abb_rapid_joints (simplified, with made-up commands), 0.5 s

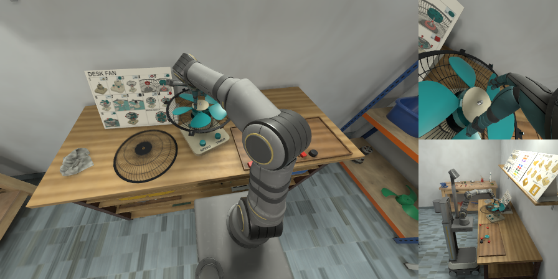R joints 3 12 30 86 -39 64 65, 524 113 222, 0 0 -100, 88 -47 0, 81, tips 12 -10 103, 20 89 104, 6 89 106. Torso joints 492. Base. Head -9 53. Camera 13 148 607, 60 -9 -79, -15 -99 0
MoveAbsJ [3.5,12.2,30.5,86.1,-39.5,64.4,65.1], v10, fine, tool0;
g_MoveTo 80.6;
Set_thumb [12.3,-10.1,103.3];
Set_index [20.2,88.8,104.1];
Set_middle [5.6,89.2,105.6];
Set_torso [492.4];
Set_base [0.0,0.0,0.0];
Set_head [-8.5,52.6];

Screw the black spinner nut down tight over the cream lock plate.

MoveAbsJ [3.3,12.4,30.5,84.4,-39.1,65.8,64.1], v20, fine, tool0;
Set_thumb [12.4,-10.4,103.2];
Set_index [20.1,88.9,104.0];
Set_middle [5.5,89.4,105.5];
